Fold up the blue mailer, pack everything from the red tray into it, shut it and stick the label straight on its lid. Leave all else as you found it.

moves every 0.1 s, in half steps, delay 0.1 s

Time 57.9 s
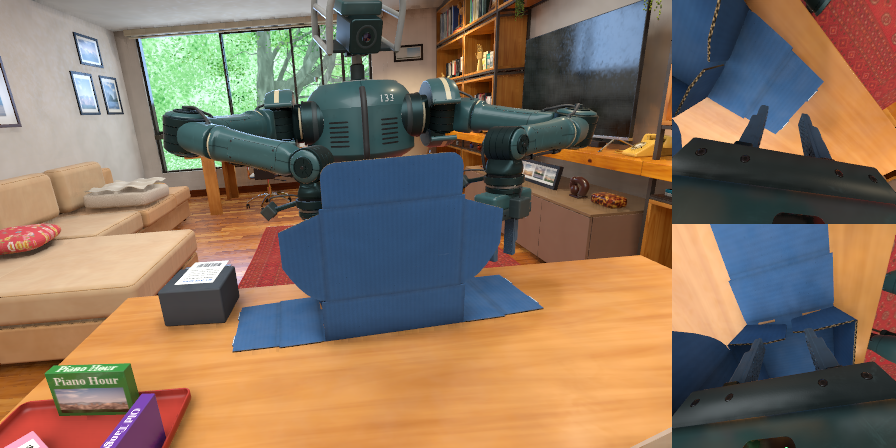C517 R488578410501600498486502599057e423507445 L582579425502600501589498545045e635521478

L583548492501546498500
L563546494501534498500
L534544496500518497500
L510542497
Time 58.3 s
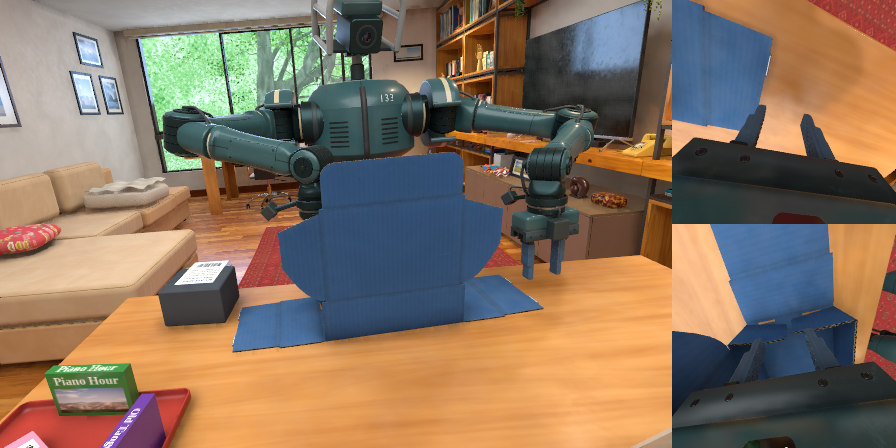C517 R488578410501600498486502599057e423507445 L599590424503600501599497516049e639523485

L500534497500502500500
L500524497
L500512497
L500508497
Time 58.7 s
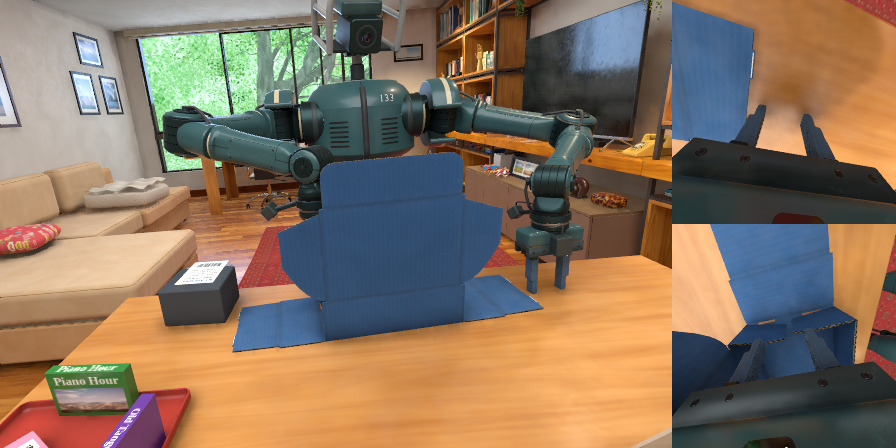C517 R488578410501600498486502599057e423507445 L599595424503600501599497514049e638524484

hold
hold
L491506498
L484504498
L475502496
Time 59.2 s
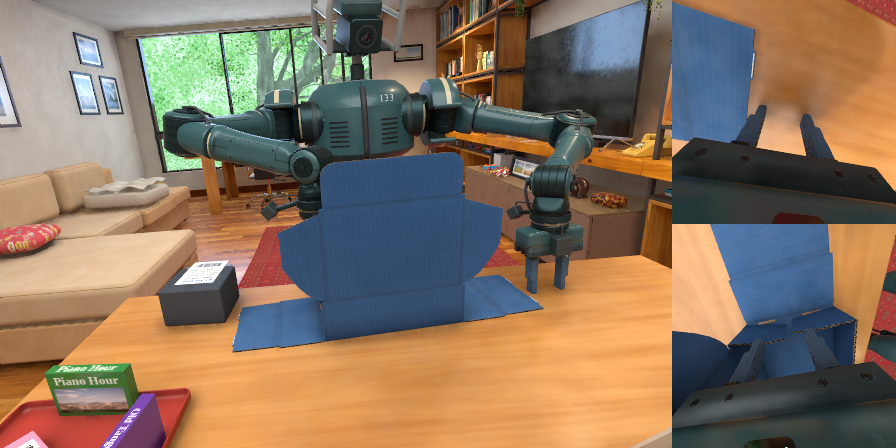C517 R488578410501600498486502599057e423507445 L598595424503600500599497514049e638525484

L475500496e492494484
L484500498e496492489
L494496498e498498496
L494486498
